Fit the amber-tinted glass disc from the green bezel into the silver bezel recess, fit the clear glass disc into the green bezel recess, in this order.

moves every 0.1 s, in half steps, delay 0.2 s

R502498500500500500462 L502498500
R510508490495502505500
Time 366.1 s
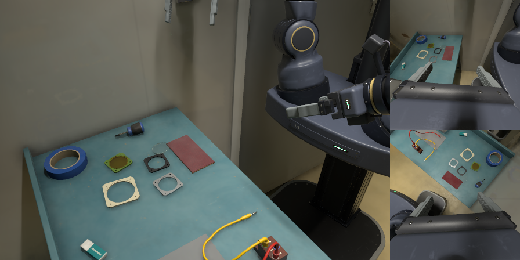C538 R494575461488587453403500526110e577514507 L554594388438554558576520562110e649516378

R524520474489502512500
R537536456483504515500 L502500500
R542550441476508518500
R536562434473510515500
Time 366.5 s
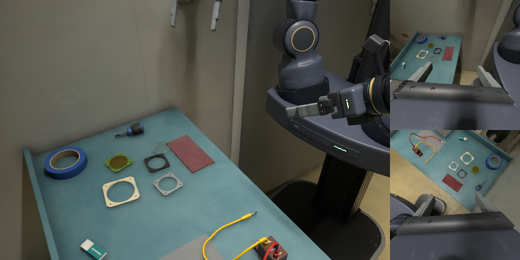C538 R497578457482584448404496527092e581515508 L554594388439554558576520562110e649516378

R524568431474510509500
R507576432475510501500
R493578435478512496500
R480572445485512493500
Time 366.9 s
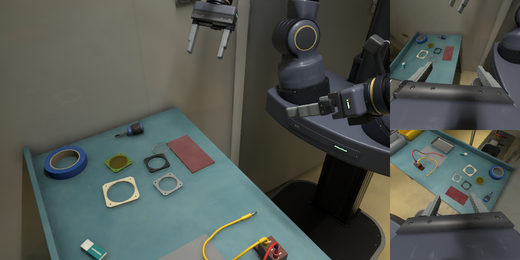C538 R504592443471571435406494535072e585517511 L554594388438554558576520562110e648516378

R473570452489512492500
R464566458492512490500
R451568462493514486500
R440570464495514487500
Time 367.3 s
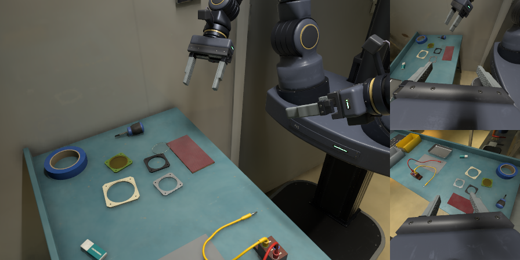C538 R499608431470565431410504543072e563515510 L554594388438554558576520562110e648516378

R431568466496514489500
R427564469498514489500
R422560472500514492500e416536430
R415558475501514494500
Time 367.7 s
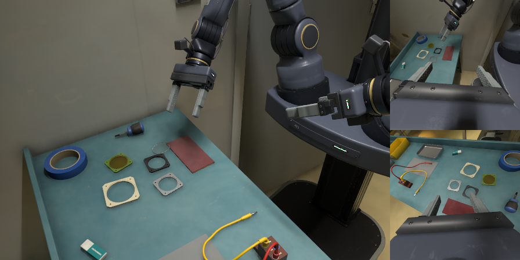C538 R486623423469566432416514552072e538518494 L554594388438554558576520562110e648516378

R412554480504514499500
R411552484504514503500
R409550488505514507500
R404548489506514511500
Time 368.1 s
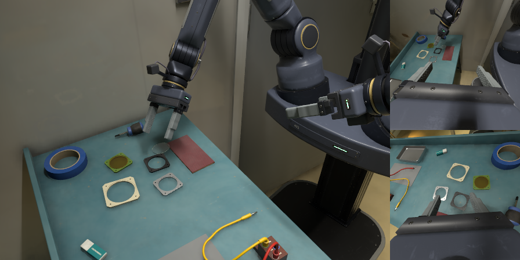C538 R470635418466569436421517559072e522527480 L554594388438554558576520562110e649516378

R404544491507514518500
R405538493506514522500
R431524498504510519500
R459512500501506515500
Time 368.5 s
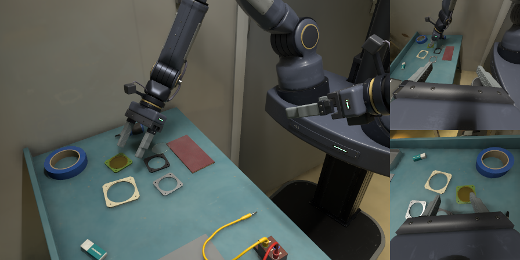C538 R447647415453568444427506569072e511538468 L554594388438554558576520562110e649516378

R482502500
hold
hold
hold
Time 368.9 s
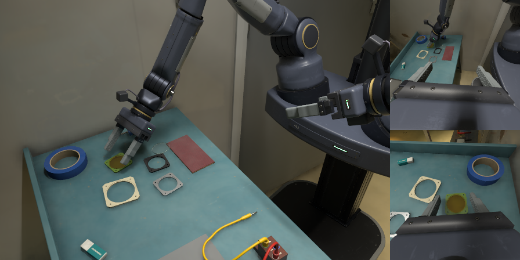C538 R439650415446564446430500571072e508544460 L554594388438554558576520562110e649516379

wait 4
R502498500
hold
R504498501
hold
hold
R502500502
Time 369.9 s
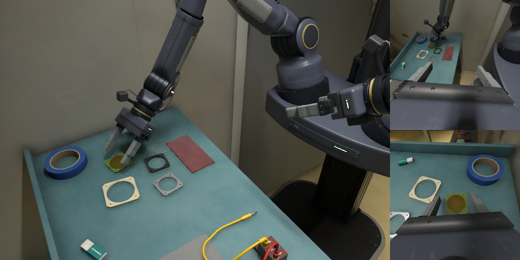C538 R440650415445564446430500571072e508544460 L554594388439554558576520562110e649516378

R502512502
R501526504
R500524502
R500516502
R502508500
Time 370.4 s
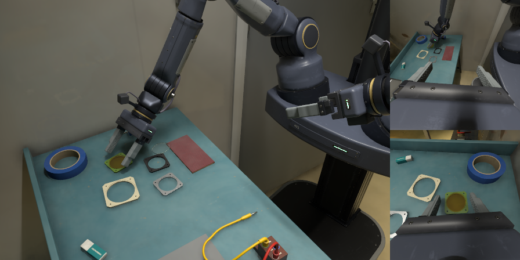C538 R440653415445564446430500571072e507546458 L554594388438554558576520562110e649516378

R502504500
hold
hold
R502498500500500500495
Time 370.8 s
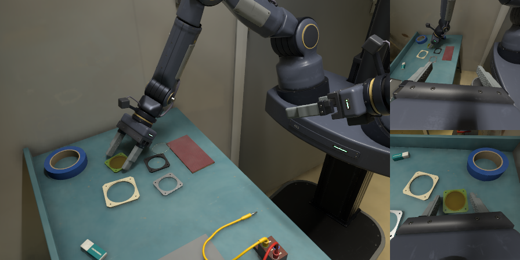C538 R440656415445564446430500571072e506548457 L554594388439554558576520562110e649516378

hold
hold
hold
R502498500500500500495
hold
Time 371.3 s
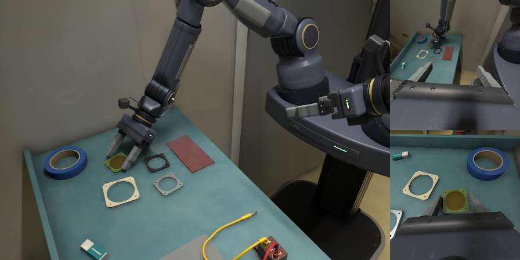C538 R440656415445564446430500571067e506548457 L554594388439554558576520562110e649516378

R502498500500500500495
hold
R502498500500500500495
hold
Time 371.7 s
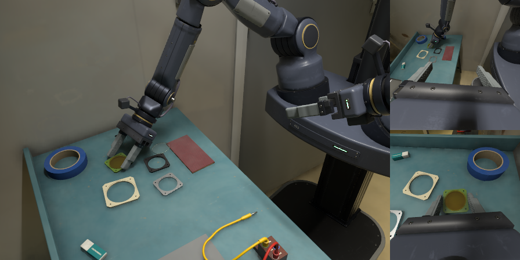C538 R440656415446565446430500571061e506548457 L554594388439554558576520562110e649516378

hold
R502480500 L484512507505494505460
R506460501 L467530512512486511460
R525446495498494500500 L454544515518482514460
R551440488496486497500 L448552516520478514500
R577440481492480490500 L444558517521476516460
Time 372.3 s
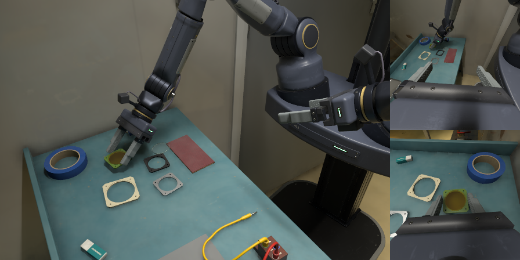C538 R441650415446564446430500571061e508545459 L549599390432547557571520568109e645517375

R595444476487476485500 L444560517521476516460
R605450476485476481500 L442560515523474517460
R607456474486476479500 L444562515521474516460
R609460473486476479500 L444566515521474516460
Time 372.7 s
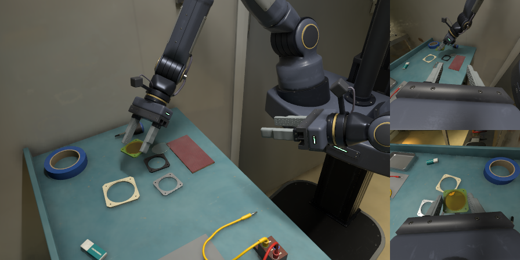C538 R457638411459564435420510560061e514534470 L537611393419530550556515581051e628525361

R607466473488478479500 L448564514521476516470
R611468473488476479500 L450570515521476516500
R611472473490476478500 L457568512519476516500
R614478472490476478500 L471552511516482513500
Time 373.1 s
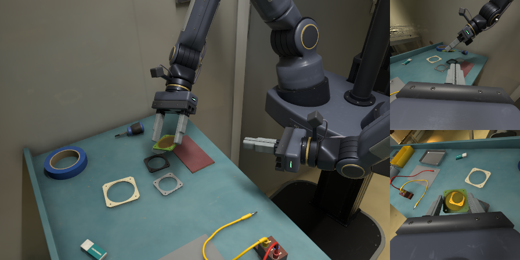C538 R480630405481562424415528544061e521528479 L524625396408512538539507592000e605546348

R607484473492478478500 L487530505509490508500
R579496481493484482500 L496514501504494503500
R543506490496490491500e491506482
R519508496499494496500
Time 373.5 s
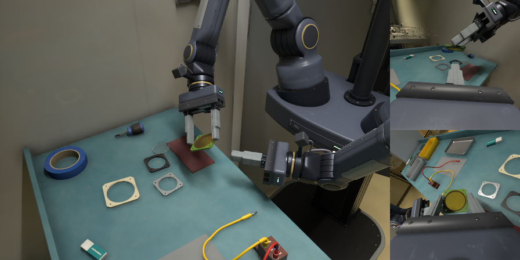C538 R503626400503558419414544528061e525525481 L519635398404502528528500596000e592567344

hold
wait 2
R502498500
hold
L504498501
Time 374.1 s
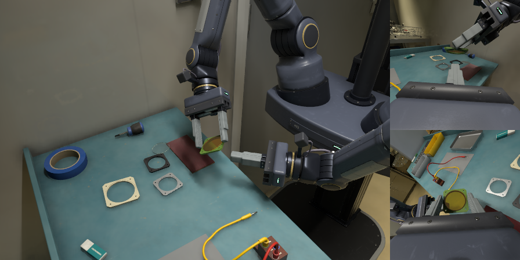C538 R507627399508557418415547525061e524525478 L518636397404502527527500596000e591568344

hold
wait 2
L487494505
L469490512500502502500
L456486516
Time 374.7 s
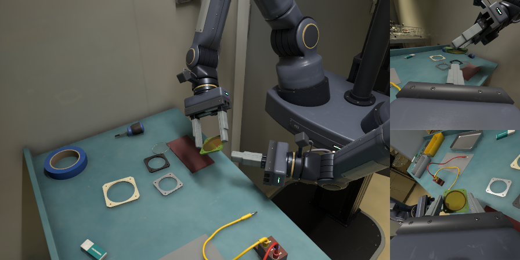C538 R507627399508557418415547525061e524525478 L519636397404502527527500596000e591568344

L450484516502502500500
L461488513
L476492509
L487494505
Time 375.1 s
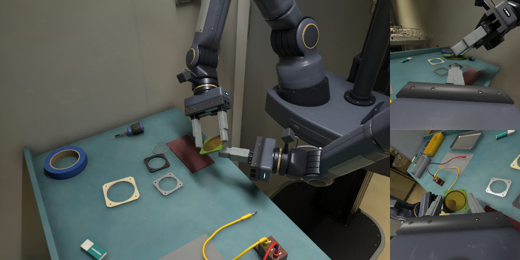C538 R507627399508557418415546525061e524525478 L510633400404501529529500596000e588567347

L489494504
L491494502
L493496503
hold
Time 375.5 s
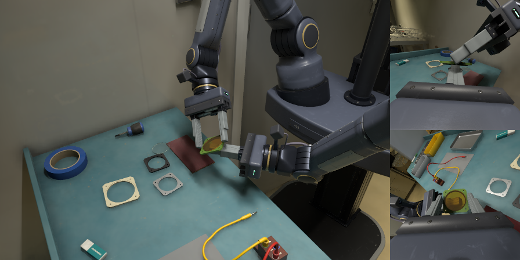C538 R507627399508557418415547525061e524525478 L505632401404501529529500596000e586566349

hold
L513500498
L524504495
L535508491e507502493
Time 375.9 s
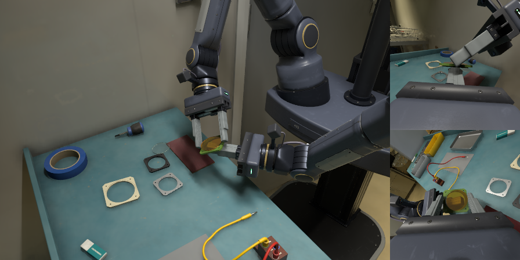C538 R507627399508557418415547525061e524525478 L504632402404501529529500596000e586566349

L539510489
L526506493
hold
hold
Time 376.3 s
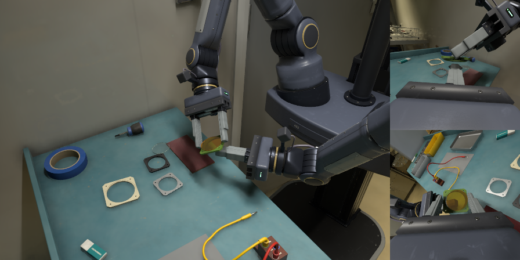C538 R507627399508557418415547525061e524525478 L509633400404501529529500596000e587566348

hold
R472506509501506506500 L530508494
R440512516504514513500 L557514481
R414518524509518518500 L562508465501492494500
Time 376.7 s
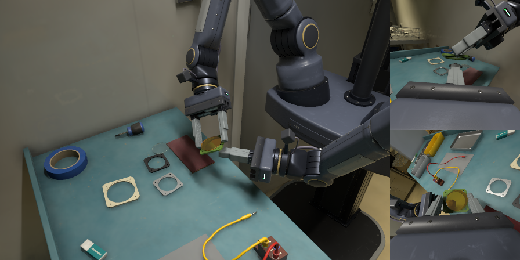C538 R506627399507557418415546525061e524525478 L512634400404501529529500596000e588566347

R401522527510522522500 L556498454500486488500
R392526529512522523500 L563492439500480482500
R390528529512524523500 L574492425501476476500
R390530529514524523500 L579492420503474474500
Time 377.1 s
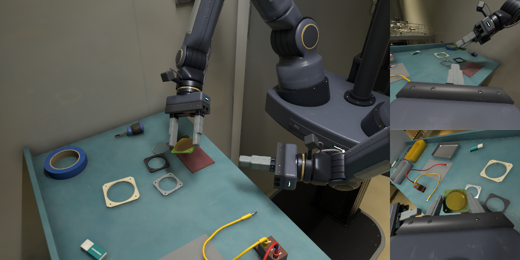C538 R489631403491561421414534537061e521527478 L523635393403505524524498597000e595565343

R392534529514524521500 L579494420503474476500
R394536530516524522500 L579492422503474476500
R396540528516524520500 L574492427503476476500
R401548527513524515500 L556494444502482482500
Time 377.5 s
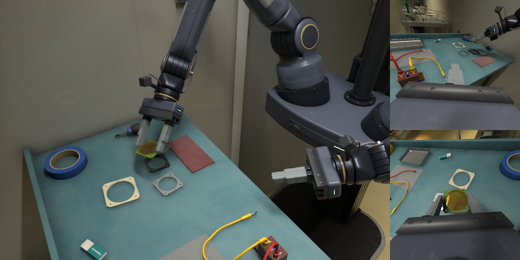C538 R462639410465565432418514556061e515533474 L542634374403525504502494600000e611550342

R410554523508522510500 L533498468500490490500
R440548516505516507500 L515500485499494496500
R472536509501510504500
R493522503500506502500 L502498502500500500500
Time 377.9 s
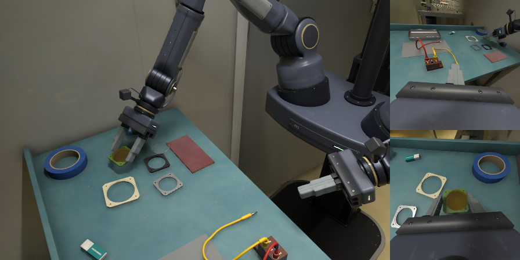C538 R444649414450566444426502568061e508542464 L552633365407536494490493599000e624539346

R500512500 L502498502
R502508500
R502506500
hold
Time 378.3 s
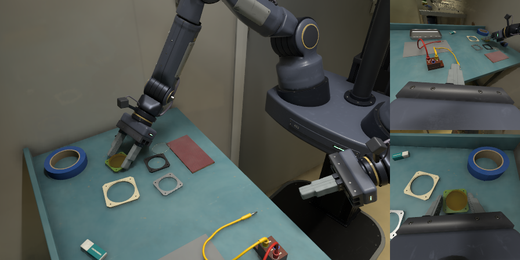C538 R440655415447566447430500571061e506547459 L552633364407536492489493599000e624539346

R502502500500500500511
hold
R502500500500500498500
hold
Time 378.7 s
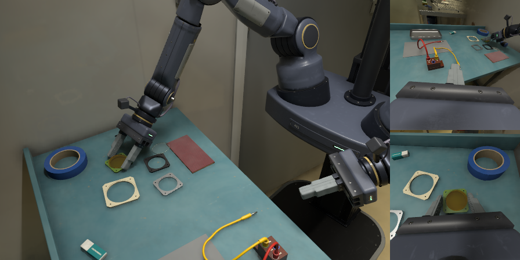C538 R440656415446566447430500571061e506548458 L552633364407536492489493599000e624539346

R500500502
hold
hold
R502482500
R502468500500502498500
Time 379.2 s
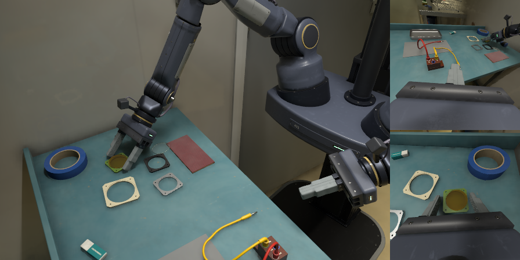C538 R440656415447566447430501571072e506548458 L552633364407536492489493599000e624539346

R502472500504508491500
R502488500509516484495
R500494500512524482500
R502494500514526480500
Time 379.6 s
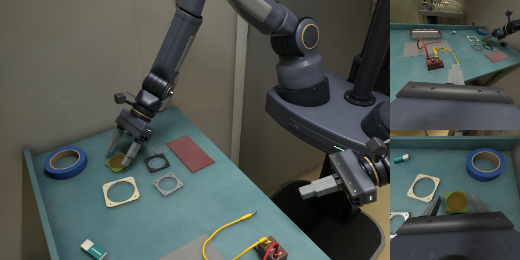C538 R440651415448570451433502575072e508544461 L552633364407536492489493599000e624539346

R502494502516526483500
R501496504517528485500
R502498500516528489495
R502496502516528491500
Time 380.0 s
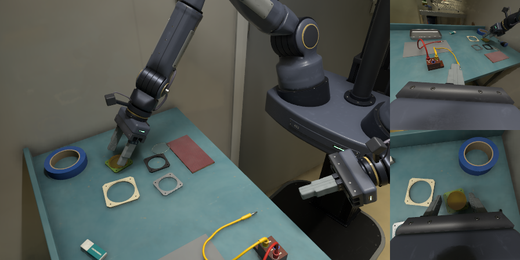C538 R440651416450581469449501586067e509542462 L552633364407536492489493599000e624539346

R501494504517526495495
R501494504517526497500
R502492502514526501500
R499492504514526503500
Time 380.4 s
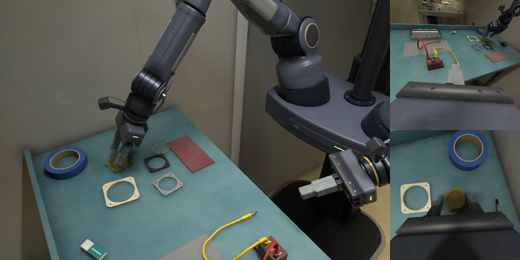C538 R440650416451586490467492594057e512542454 L552633364407536492489493599000e624539346

R499492504513526505500
R502492502513526507500
R502492502513526509500
R499494504513526509500
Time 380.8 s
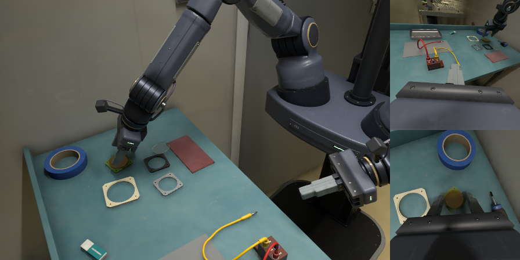C538 R439649416449585509487482598057e516544444 L552633364407536492489493599000e624539346

R499494504510526512500
R501494504507526514500
R501496504507526514500
R501498504505526515500
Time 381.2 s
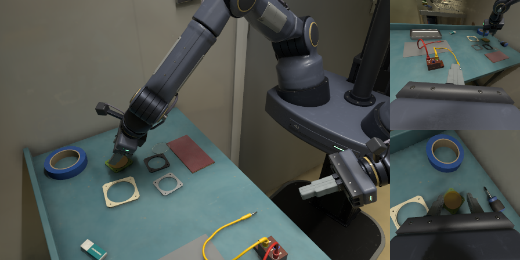C538 R439648417446580526508474596057e520548435 L552633364407536492489493599000e624539346

R501498504503528517500
R501498504503528517500
R501502504501526516500
R499504504499526516500
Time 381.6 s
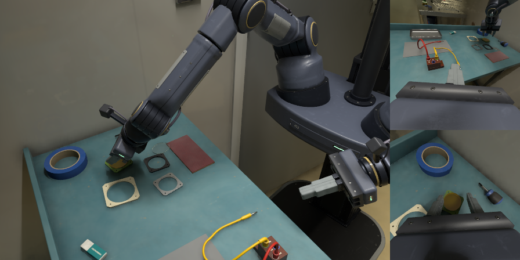C538 R439647417444573540530474592057e523553427 L552633364407536492489493599000e624539346

R499504504496526518500
R501504504495528517500
R502506502493526517500
R501508504491526516500e491526494
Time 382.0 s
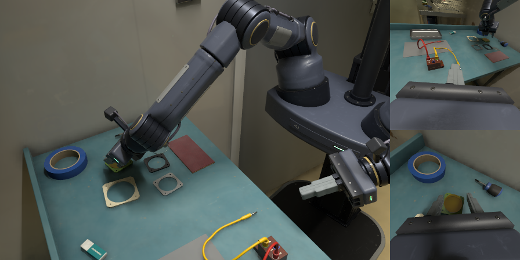C538 R439648418444566550551480584057e525560421 L552633364407536492489493599000e624539346

R501508504487528516500e488522500
R499508504487526516500e490520498
R500508502490518510500e490516500
R502504502493510505500e489508504
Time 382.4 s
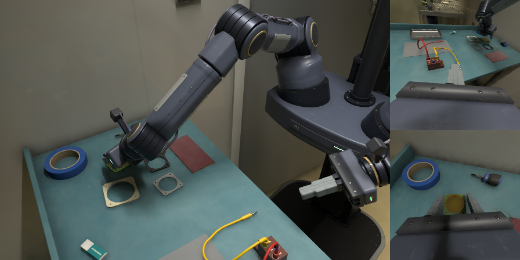C538 R439650418447564556569494572057e524565420 L552633364407536492489493599000e624539347

R502500502
R500498502500502502500
hold
hold
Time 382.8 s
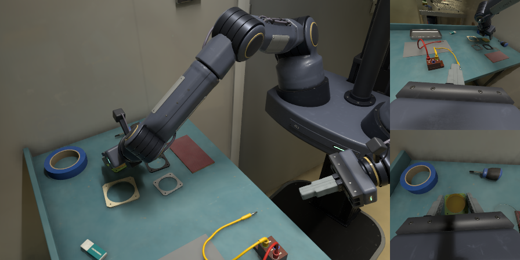C538 R439651418449564557574500567057e522567420 L552633364407536492489493599000e624539346

R502498502
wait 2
R502508500498498500500
R504514501
R504514503
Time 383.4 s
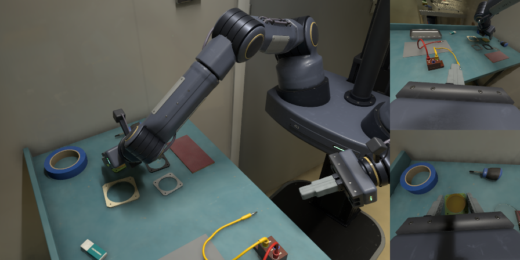C538 R439651418448564557574500567057e522567420 L552633364407536492489493599000e624539346

R502510502
R502506502
R502504502
hold
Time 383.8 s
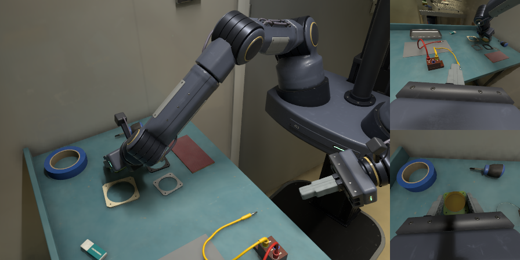C538 R439654418448565556574500568057e522568419 L552633364407536492489493599000e624539346

R500502500500500500497
hold
R502502502
R501502504498500500497
hold
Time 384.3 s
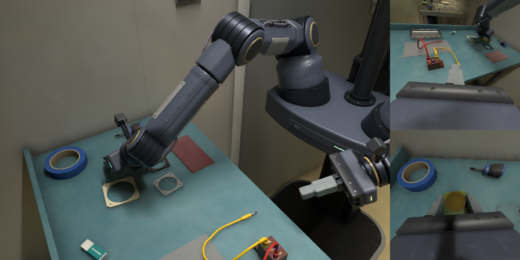C538 R439654418448564556574500568054e522569419 L552633364407536492489493599000e624539346

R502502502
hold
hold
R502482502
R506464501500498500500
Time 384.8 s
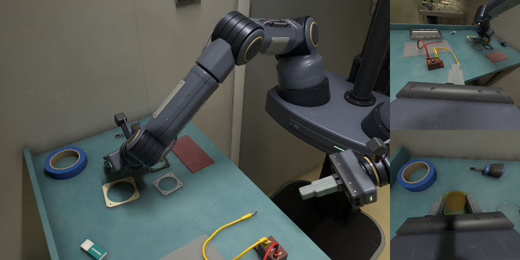C538 R439654418448565556574500568053e522568419 L552633364407536492489493599000e624539346

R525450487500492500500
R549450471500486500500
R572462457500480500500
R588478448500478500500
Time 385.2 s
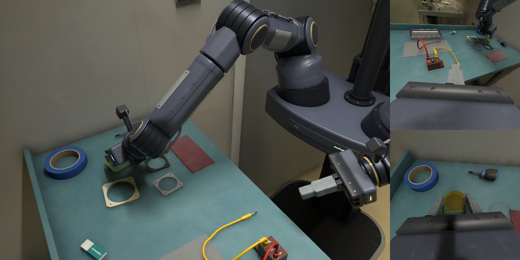C538 R443647416446565554571500571054e524563420 L552633364407536492489493599000e624539346

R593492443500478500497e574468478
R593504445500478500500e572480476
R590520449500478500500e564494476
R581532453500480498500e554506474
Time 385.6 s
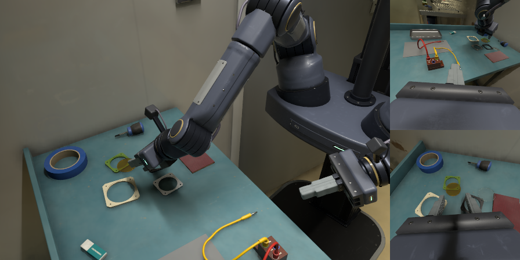C538 R461643405438565544558500581051e539552417 L552633364407536492489493599000e624539346

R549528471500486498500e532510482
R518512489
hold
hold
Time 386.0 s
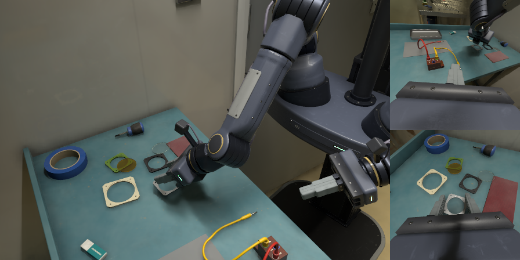C538 R475649397433565536547500588048e551552413 L552633364407536493489493599000e624539346

R476496518500500500514
R448492535
R425494548
R412496554
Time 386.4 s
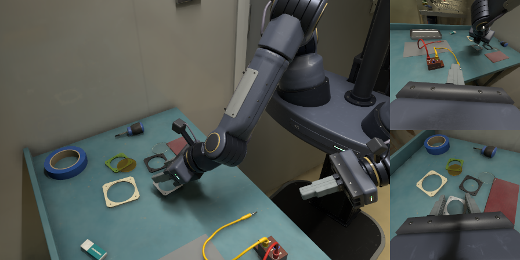C538 R472648399433565536547500588048e550552413 L552633364407536492489493599000e624539346

R407502557500498502500
R411506556
R441510539
R467510524e480518500
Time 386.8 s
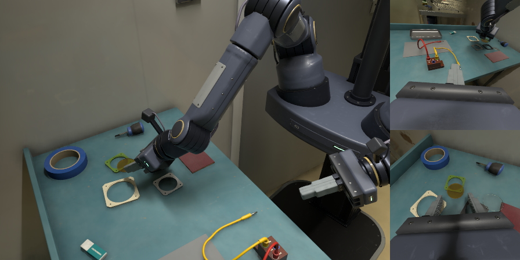C538 R453648410432564536547500588062e538552417 L552633364407536492489493599000e624539346

R486506509
hold
hold
hold
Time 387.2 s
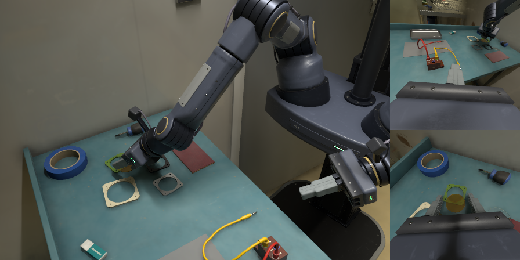C538 R446650414432564536547500589062e533555418 L552633364407536492489493599000e624539346

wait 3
R502510500
R502520500
R500520500
R500512502
R502508502
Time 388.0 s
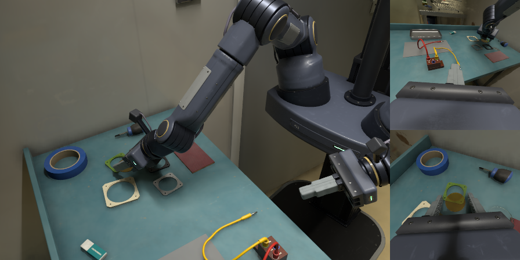C538 R446653414432564536546500589062e533557418 L552633364407536492489493599000e624539346

R502504502
hold
hold
R500500502500500500497
